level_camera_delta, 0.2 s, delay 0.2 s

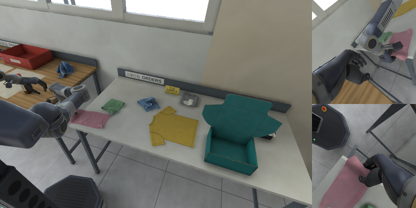R -593 896 873, 76 60 -23, -58 80 17, 18, tips 15 31 124, 21 64 125, 4 63 125, -12 64 122, -28 66 109. L -788 712 912, 21 97 13, -80 24 -56, 28, tips 15 -25 124, 21 -68 125, 4 -68 125, -12 -69 122, -27 -70 110. Base. Camera 923, 2 66 75, 100 -4 0

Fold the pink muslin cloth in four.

R498502500500500500489t500505500i500493500m500495500r500494500l501493500 L500500500500500500501t500500500i500499500m500500500r500499500l500500500 B500500500
